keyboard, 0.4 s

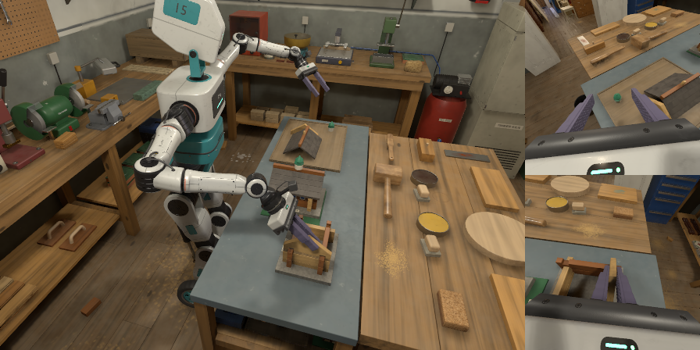R 163 756 689, 68 70 -21, -29 0 -96, 15. L 326 675 1703, 58 62 -52, -67 0 -75, 89. Base. Camera 881, 0 59 81, 100 -1 0

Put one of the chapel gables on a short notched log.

R> f8 x15
